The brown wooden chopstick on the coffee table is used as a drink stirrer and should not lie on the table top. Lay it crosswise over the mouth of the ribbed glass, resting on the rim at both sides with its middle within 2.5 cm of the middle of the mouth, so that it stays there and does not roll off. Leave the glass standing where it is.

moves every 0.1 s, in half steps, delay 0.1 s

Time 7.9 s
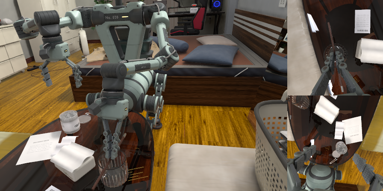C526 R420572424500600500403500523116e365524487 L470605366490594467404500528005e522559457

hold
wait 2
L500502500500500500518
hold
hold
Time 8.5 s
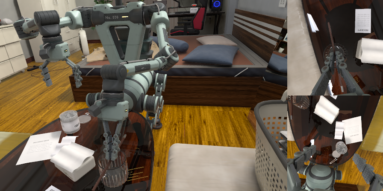C526 R420572424500600500403500523116e365524487 L470605366490594467404500528006e522560457

hold
hold
hold
L500494500
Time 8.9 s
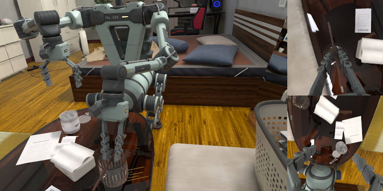C526 R420572424500600500403500523116e365524487 L470605366490594467404500528024e522560457

L500486500
L500470500
L500452500
L500438500
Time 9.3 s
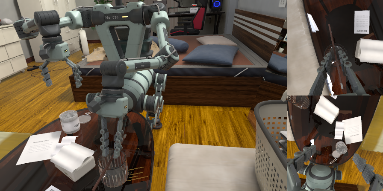C526 R420572424500600500403500523116e365524487 L470599366490594467404500528024e522558456

L500432500
L500442500
L500458500
L500478500
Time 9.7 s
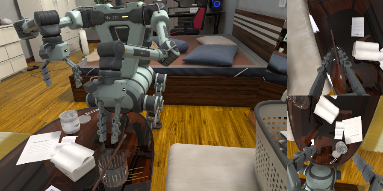C526 R420572424500600500403500523116e365524487 L470587366490594467404500528024e522553454

L500492500
hold
hold
hold
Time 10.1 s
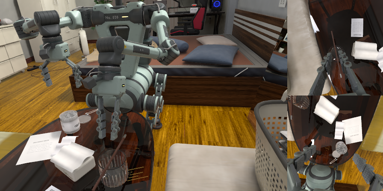C526 R420572424500600500403500523116e365524487 L470585366490594467404500528024e522552454

hold
L500500500
hold
hold
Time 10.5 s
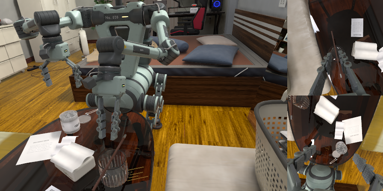C526 R420572424500600500403500523116e365524487 L470585366490594467404500528024e522552454

hold
hold
hold
hold
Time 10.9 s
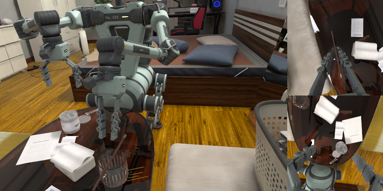C526 R420572424500600500403500523116e365524487 L470585366490594467404500528024e522552454

done
